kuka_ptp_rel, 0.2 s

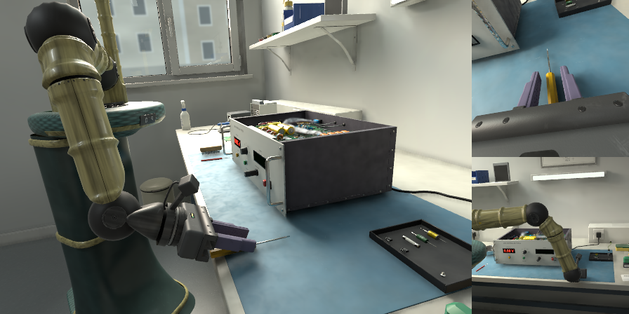R joints 41 79 8 83 84 58 21, 627 -160 25, 64 65 -41, 71 -70 0, 33. Torso joints 750. Camera 855 -537 307, -51 82 -27, 86 51 -8

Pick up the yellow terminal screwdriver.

PTP_REL {A1 3.23, A2 6.06, A3 3.44, A4 -4.90, A5 -0.42, A6 7.66, A7 -2.55}
